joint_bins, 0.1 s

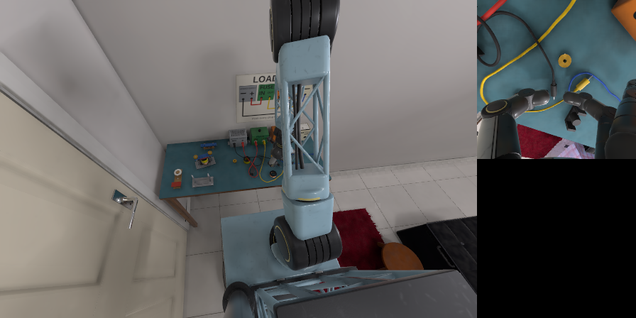R joints -5 36 -20 134 44 9 6, 516 -127 834, 6 -10 -99, 49 -86 12, 22, tips 0 -24 157, 30 125 157, 0 22 160, -30 125 157. Torso joints 520. Camera 12 195 1664, 55 -9 -83, -15 -99 0

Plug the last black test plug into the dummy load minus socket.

129 129 130 128 128 127 128 38 128 128 128 128 128 128 128 128 128 128 128 128 128
